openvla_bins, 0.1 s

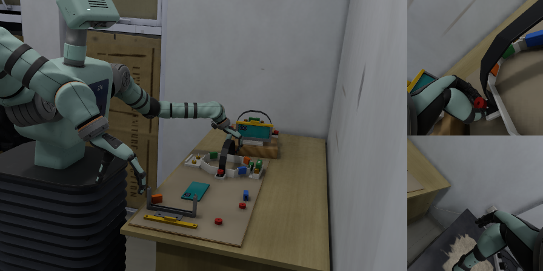R -177 103 889, -6 95 30, 96 14 -23, 81, tips 13 -10 103, 18 89 104, 3 90 105. L 135 67 1894, -6 96 26, -100 -6 0, 16, tips 12 -22 104, 18 -53 106, 3 -49 105. Base. Camera 685, 6 -95 -30

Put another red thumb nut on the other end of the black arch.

128 128 128 128 128 128 255 128 128 128 128 128 128 128 128 128 128 130 129 128 128 128 5 128 128 128 128 128 128 128 128 128 128 128 128
